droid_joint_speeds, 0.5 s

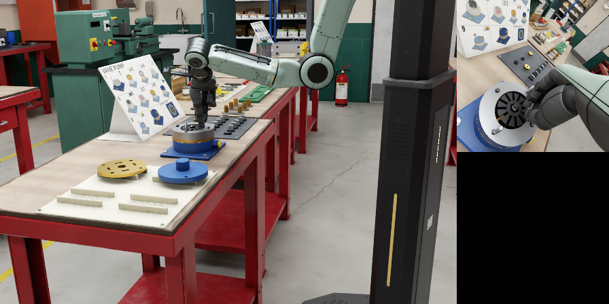R joints -35 9 97 -41 -104 82, 527 149 111, 3 -4 -100, 54 -84 5, 0, tips 19 45 148, 31 63 150, 8 64 149, -14 51 67. Torso joints 813. Base. Camera -507 1352 490, 58 -76 -30, -80 -60 -2

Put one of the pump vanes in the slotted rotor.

[0.01, -0.02, -0.02, 0.01, 0.05, -0.01, 1.00, 0.002, 0.002, -0.001, 0.000, -0.002, 0.001, 0.000, 0.000, 0.000, 0.000, 0.000, 0.000, 0.000, 0.000, 0.000, 0.000]
